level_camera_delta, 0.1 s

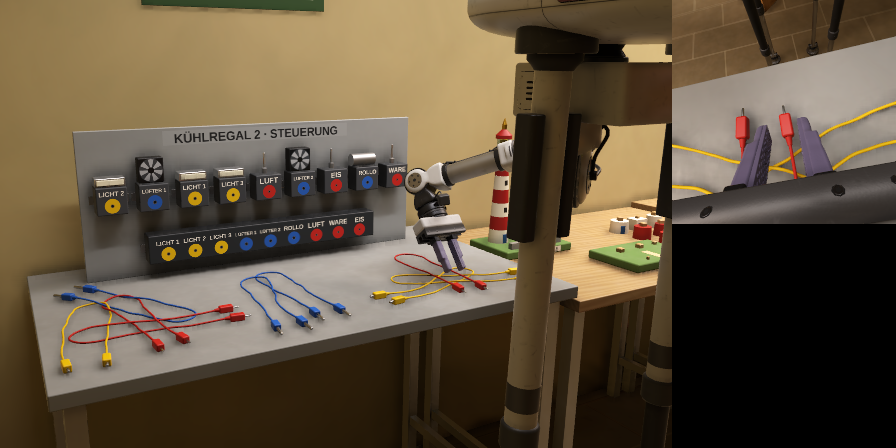R 270 453 1450, 29 76 -59, -89 -1 -45, 28. Base. Camera 508, 0 24 97, 100 0 0

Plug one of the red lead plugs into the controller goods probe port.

R506521487500500500500 B500500500
